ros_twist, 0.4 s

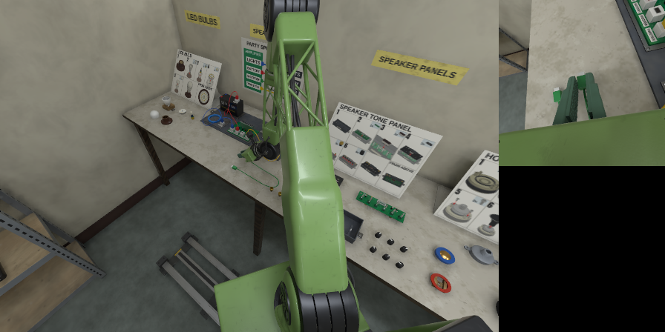R 757 -6 43, 62 46 -64, 60 -80 0, 15. Base. Camera 16 171 785, 65 -20 -74, -29 -96 0

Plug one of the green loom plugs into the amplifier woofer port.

twist: {linear: {x: 0.036, y: 0.001, z: 0.056}, angular: {x: -0.33, y: 0.35, z: 0.50}}
gripper: {position: 0.000}
cmd_vel: {linear: {x: 0.000, y: 0.000}, angular: {z: 0.000}}
